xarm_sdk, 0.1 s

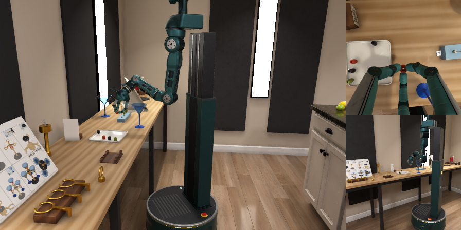R 408 -210 137, 30 -21 -93, -87 -47 -17, 13, tips 0 -15 152, 13 8 152, -13 7 152. Base. Camera 775 1612 593, -38 -89 -25, -92 39 1
arm.set_servo_cartesian([407.8, -209.6, 137.2, -169.4, -18.7, -65.1])
arm.set_gripper_position(76)
arm.move_thumb(0.0, -14.9, 151.9)
arm.move_index(13.3, 7.7, 151.8)
arm.move_middle(-12.6, 7.3, 151.7)
base.move(0.0, 0.0, 0.0)

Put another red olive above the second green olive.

arm.set_servo_cartesian([395.0, -271.0, 156.1, -169.6, -18.0, -75.1])
arm.set_gripper_position(0)
arm.move_thumb(0.0, -11.9, 150.5)
arm.move_index(8.7, 4.7, 149.8)
arm.move_middle(-8.8, 5.2, 149.8)
